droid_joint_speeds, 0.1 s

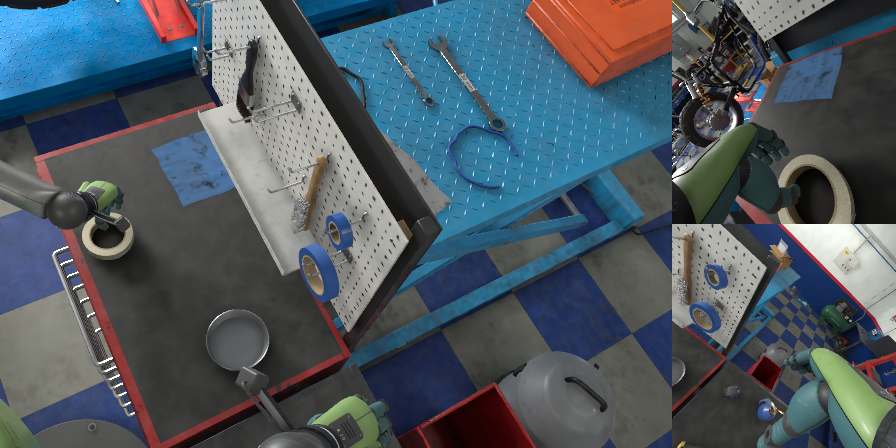R joints 159 60 -109 90 -80 104 -143, 427 -384 544, 0 0 -100, 98 -21 0, 96, tips 15 -12 123, 21 106 124, 4 106 125, -13 107 122, -28 104 102. L joints 107 60 -125 121 -132 73 -76, 505 306 57, -1 0 -100, -86 -51 1, 43, tips 15 -18 124, 21 -76 126, 4 -76 125, -13 -76 121, -28 -78 109. Camera 225 -374 1401, 44 21 -88, 69 -70 18

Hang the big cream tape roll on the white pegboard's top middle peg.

[0.00, 0.00, 0.00, 0.00, 0.00, 0.00, 0.00, 0.00, 0.000, 0.000, 0.000, 0.000, 0.000, 0.000, 0.000, 0.000, 0.000, 0.000, 0.000, 0.000, 0.000, 0.000, 0.000, -0.01, -0.02, 0.01, -0.04, 0.01, -0.02, -0.01, 0.59, -0.002, -0.030, 0.000, 0.004, 0.042, 0.000, 0.000, 0.020, 0.000, 0.000, 0.031, 0.000, -0.001, 0.022, 0.000]
